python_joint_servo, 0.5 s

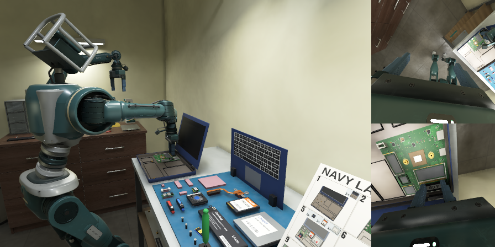R joints 85 15 -109 57 -83 71 -109, 577 -116 27, 0 0 -100, 48 88 0, 36. L joints 142 37 -124 80 -52 99 -146, 471 250 407, 0 0 -100, 0 -100 0, 110. Torso joints 407. Base. Camera -352 -996 490, 75 62 -21, 64 -77 -1
right.servo_j([1.490, 0.260, -1.895, 1.002, -1.448, 1.243, -1.910])
right.gripper.move(0.036)
left.servo_j([2.470, 0.645, -2.157, 1.402, -0.907, 1.724, -2.544])
left.gripper.move(0.110)
torso.move(0.407)
base.move(0.000, 0.000, 0.000)

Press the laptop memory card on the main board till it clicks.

right.servo_j([1.450, 0.236, -1.900, 0.948, -1.453, 1.221, -1.936])
left.servo_j([2.460, 0.636, -2.157, 1.384, -0.907, 1.725, -2.552])
torso.move(0.406)
